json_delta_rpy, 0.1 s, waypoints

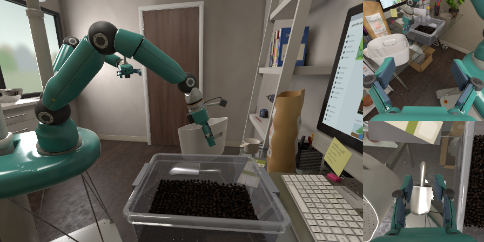R 539 -515 170, 34 -19 -92, -62 -78 -7, 40. L 445 39 408, -10 -96 -27, -99 13 -8, 96. Camera 73 -1009 427, 54 80 -26, 83 -56 -2

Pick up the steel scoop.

{"right": {"position": {"x": 10.8, "y": -2.3, "z": -19.4}, "rotation": {"roll": 3.3, "pitch": 8.4, "yaw": -2.8}}, "left": {"position": {"x": -0.7, "y": 0.1, "z": 0.3}, "rotation": {"roll": 0.0, "pitch": 0.0, "yaw": -0.1}}}
